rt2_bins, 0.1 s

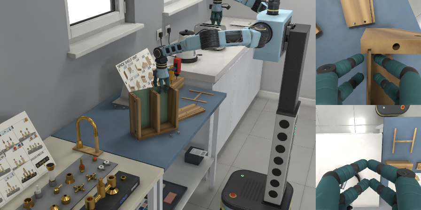R 475 -330 1270, 0 0 -100, 1 100 0, 0, tips 19 -8 129, 19 5 127, -19 8 128, -19 -5 128. L 539 392 1040, 0 0 -100, -81 59 0, 14, tips 19 16 131, 19 -15 130, -19 -15 131, -19 16 131. Base. Camera -304 2128 1869, 40 -81 -43, -90 -44 0

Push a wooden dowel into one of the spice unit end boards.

0 128 128 128 128 128 128 246 128 128 128 128 128 128 128 128 128 128 128 128 128 128 131 128 128 128 219 128 128 128 128 128 128 128 128 128 128 128 128 128 128 128
